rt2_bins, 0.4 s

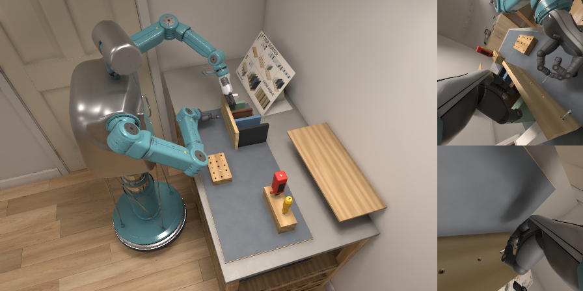R 478 86 82, 98 2 -21, -16 75 -64, 0, tips 18 37 105, 19 52 107, 7 44 67. L 556 103 162, 31 0 -95, 2 100 0, 36, tips 15 -22 124, 21 -72 125, 4 -73 125. Base. Camera 198 -1000 1219, 16 61 -78, 97 -26 0

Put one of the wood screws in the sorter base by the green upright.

0 139 142 123 118 109 139 255 128 128 128 128 128 128 128 128 128 128 128 128 128 128 128 159 128 128 128 128 128 128 128 128 128 128 128 128
